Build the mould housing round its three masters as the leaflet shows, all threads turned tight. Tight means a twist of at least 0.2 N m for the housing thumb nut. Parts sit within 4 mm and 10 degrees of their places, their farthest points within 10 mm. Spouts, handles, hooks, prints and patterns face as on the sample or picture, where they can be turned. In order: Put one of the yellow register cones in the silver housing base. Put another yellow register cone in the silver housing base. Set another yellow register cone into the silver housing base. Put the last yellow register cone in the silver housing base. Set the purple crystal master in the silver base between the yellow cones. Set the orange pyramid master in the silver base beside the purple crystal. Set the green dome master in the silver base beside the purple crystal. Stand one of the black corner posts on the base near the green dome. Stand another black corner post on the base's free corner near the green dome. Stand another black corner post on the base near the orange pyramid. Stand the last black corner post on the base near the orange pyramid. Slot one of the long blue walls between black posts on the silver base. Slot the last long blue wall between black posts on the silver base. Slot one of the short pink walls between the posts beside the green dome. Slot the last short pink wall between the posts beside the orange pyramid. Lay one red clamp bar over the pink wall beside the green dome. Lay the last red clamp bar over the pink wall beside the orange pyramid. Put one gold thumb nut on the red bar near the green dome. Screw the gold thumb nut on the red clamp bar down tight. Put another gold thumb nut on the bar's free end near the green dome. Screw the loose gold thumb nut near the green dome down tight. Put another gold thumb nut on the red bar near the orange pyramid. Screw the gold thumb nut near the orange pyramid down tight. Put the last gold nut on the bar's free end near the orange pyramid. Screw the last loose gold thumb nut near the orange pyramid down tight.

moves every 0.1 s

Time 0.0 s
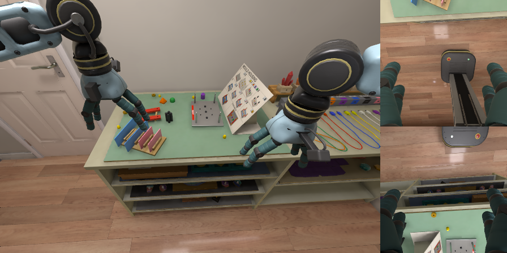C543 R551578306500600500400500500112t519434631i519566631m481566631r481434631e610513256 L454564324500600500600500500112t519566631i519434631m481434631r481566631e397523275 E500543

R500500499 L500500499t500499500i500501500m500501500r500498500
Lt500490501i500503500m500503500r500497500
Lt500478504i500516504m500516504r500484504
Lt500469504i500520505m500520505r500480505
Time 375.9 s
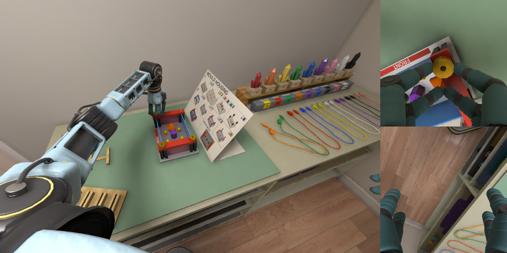C545 R619583277500600500424500565112t519434631i519566631m481566631r481434631e617524200 L461622394499600500527500596023t519519631i519480631m481493627r481508627e433575323 E527545

L494499488499570500500t500492498m500499500
L491499489499570500500i500512496r500501500
L489499491499571500500t500493498i500511497m500498501r500502500
L488499494499571500500i500510497m500498501
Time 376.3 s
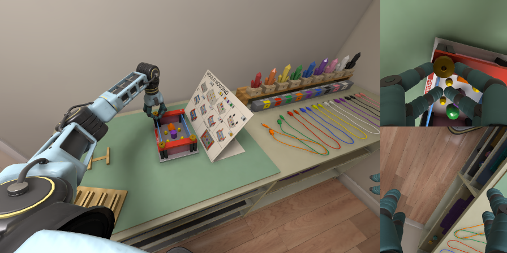C545 R619583277500600500424500565112t519434631i519566631m481566631r481434631e617524200 L458622391499600500591501541023t519520631i519480631m481492628r481509628e427574321 E527545

L487499496500571500500t500493498i500509498m500498501r500502501
L487499499500571499500i500509497
L488499502499571499500r500501500
L489499504499571500500
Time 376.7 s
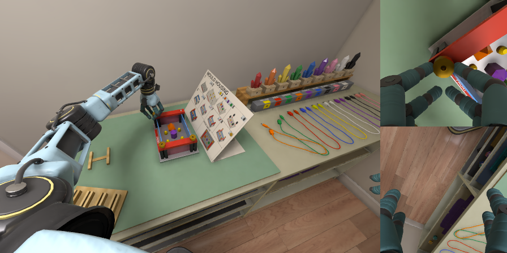C545 R619583277500600500424500565112t519434631i519566631m481566631r481434631e617524200 L455622391500600500594500466023t519520631i519480631m481491628r481510628e423572321 E527545

L490499506500571500500
L492499508500571500500
L494499509500571500500t500492498i500511497m500501500r500499500
L497499510500567500500t500491497i500512496m500502499r500498499
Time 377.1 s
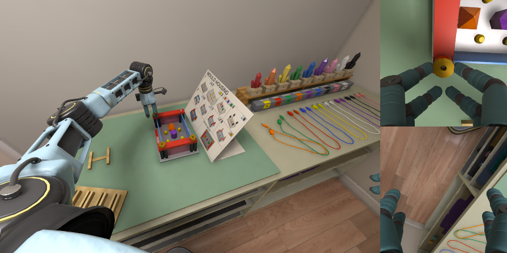C545 R619583277500600500424500565112t519434631i519566631m481566631r481434631e617524200 L451622394500600500524500403023t519519631i519480631m481491628r481510628e424570322 E527545

L498499507500547500500
L499499503t500492498m500501500r500499500
Li500511497m500499500r500500501
hold
